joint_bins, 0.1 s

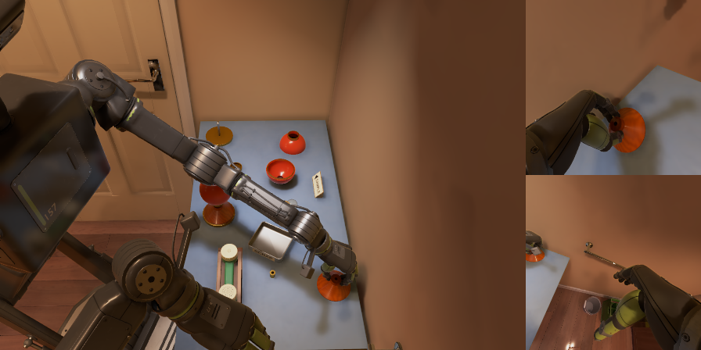R joints 77 41 -58 115 -125 99 -120, 498 -156 388, 0 0 -100, 100 0 0, 96, tips 15 -12 123, 21 106 124, 4 106 125, -13 107 122, -28 104 102. L joints 45 10 -36 45 12 -48 32, 658 187 39, 0 1 -100, -99 -11 0, 21, tips 15 -27 124, 23 -63 125, 6 -63 124, -10 -40 62, -21 -40 55. Torso joints 439. Base. Camera 609 -373 1054, -18 63 -75, 96 29 1

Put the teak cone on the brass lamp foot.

128 128 128 128 128 128 128 255 128 128 128 128 128 128 128 128 128 128 128 128 128 128 128 125 132 129 139 128 122 129 13 128 128 128 128 128 128 128 128 128 128 128 127 128 128 128 128 128 128 128
